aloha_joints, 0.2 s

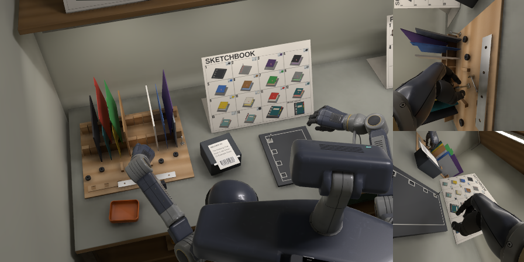R joints 4 52 -19 43 78 -64 -96, 668 9 97, 38 41 -83, 3 89 46, 9, tips 15 30 124, 15 64 126, 6 44 74, -10 40 66, -21 39 60. L joints 79 26 -26 85 36 -64 -80, 412 613 41, 15 56 -82, -97 26 0, 8, tips 15 -30 124, 15 -63 125, 7 -43 74, -10 -40 66, -22 -39 59. Torso joints 567. Base. Camera -486 124 1422, 61 18 -77, 23 -97 -4
[1.375, 0.446, -0.460, 1.484, 0.620, -1.123, -1.398, 0.08, 0.015, -0.030, 0.124, 0.015, -0.063, 0.125, 0.007, -0.043, 0.074, -0.010, -0.040, 0.066, -0.022, -0.039, 0.059, 0.071, 0.903, -0.333, 0.751, 1.361, -1.124, -1.667, 0.10, 0.015, 0.030, 0.124, 0.015, 0.064, 0.126, 0.006, 0.044, 0.074, -0.010, 0.040, 0.066, -0.021, 0.039, 0.060, 0.567, 0.000, 0.000, 0.000]

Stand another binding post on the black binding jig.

[1.375, 0.445, -0.460, 1.486, 0.619, -1.124, -1.397, 0.08, 0.015, -0.032, 0.124, 0.015, -0.062, 0.125, 0.006, -0.043, 0.074, -0.010, -0.040, 0.066, -0.021, -0.039, 0.059, 0.071, 0.903, -0.333, 0.751, 1.361, -1.124, -1.667, 0.09, 0.015, 0.030, 0.124, 0.016, 0.064, 0.126, 0.006, 0.044, 0.074, -0.010, 0.040, 0.066, -0.021, 0.039, 0.060, 0.567, 0.000, 0.000, 0.000]
